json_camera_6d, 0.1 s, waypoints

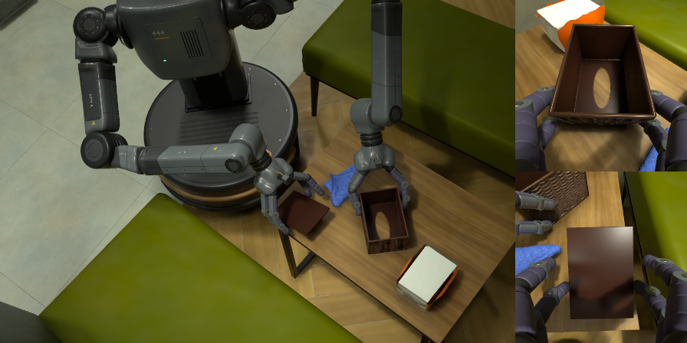R 115 108 1736, 56 71 43, -67 69 -28, 134, tips 22 -80 176, 22 74 177, -22 61 176, -22 -61 176. L 346 93 1709, 17 96 24, -98 15 9, 105, tips 22 63 176, 22 -61 176, -22 -61 176, -22 63 176. Camera 2077, -15 -50 -85
{"right": {"position": [0.115, 0.108, 1.736], "rotation": [0.494, 0.131, -0.860, -0.669, 0.688, -0.280], "gripper": 0.134, "thumb": [0.022, -0.080, 0.176], "index": [0.022, 0.074, 0.177], "middle": [-0.022, 0.061, 0.176], "ring": [-0.022, -0.061, 0.176]}, "left": {"position": [0.346, 0.093, 1.709], "rotation": [-0.052, 0.254, -0.966, -0.984, 0.150, 0.093], "gripper": 0.105, "thumb": [0.022, 0.063, 0.176], "index": [0.022, -0.061, 0.176], "middle": [-0.022, -0.061, 0.176], "ring": [-0.022, 0.063, 0.176]}}

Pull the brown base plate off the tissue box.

{"right": {"position": [0.119, 0.118, 1.747], "rotation": [0.493, 0.133, -0.860, -0.670, 0.689, -0.277], "gripper": 0.134, "thumb": [0.022, -0.080, 0.176], "index": [0.022, 0.074, 0.177], "middle": [-0.022, 0.041, 0.176], "ring": [-0.022, -0.041, 0.176]}, "left": {"position": [0.344, 0.086, 1.708], "rotation": [-0.053, 0.257, -0.965, -0.984, 0.152, 0.094], "gripper": 0.129, "thumb": [0.022, 0.078, 0.176], "index": [0.022, -0.077, 0.176], "middle": [-0.022, -0.078, 0.176], "ring": [-0.022, 0.080, 0.176]}}
